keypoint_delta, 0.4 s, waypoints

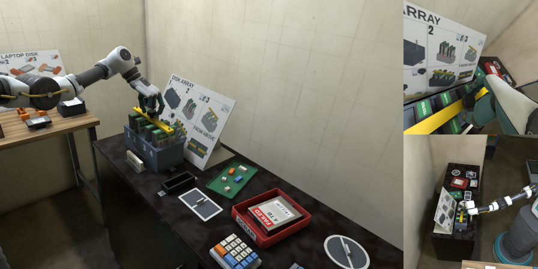R -175 439 963, 0 100 0, 98 0 -22, 41, tips 15 19 124, 24 75 125, 6 75 126, -10 40 63, -21 39 57. Base. Camera 638, 3 48 87, 100 -6 0

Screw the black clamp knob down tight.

R501500498498500462500500538t500500500i500500500m500500500r500500503l500500502 B500500500
